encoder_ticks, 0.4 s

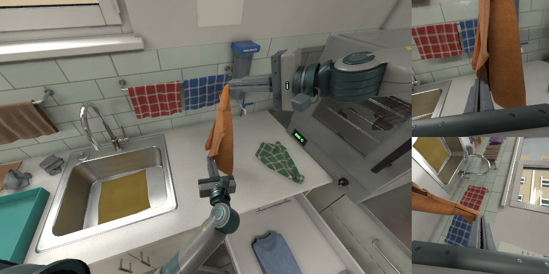R joints 131 43 -126 131 14 -14 11, 575 -11 1409, 48 81 -34, 17 29 94, 3. L joints -2 -4 -45 118 -70 -69 54, 549 50 1074, 94 28 -18, 29 -96 0, 2. Torso joints 901. Base. Head 8 45. Camera 135 9 1629, 70 10 -71, 14 -99 0
3533,2541,614,3535,2204,1887,2169,3,2020,2008,1539,3389,1255,1266,2661,2,901,0,0,2048,2139,2559

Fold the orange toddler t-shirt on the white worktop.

3533,2543,613,3534,2203,1889,2168,5,2018,2013,1540,3397,1264,1268,2656,0,901,0,0,2048,2138,2560
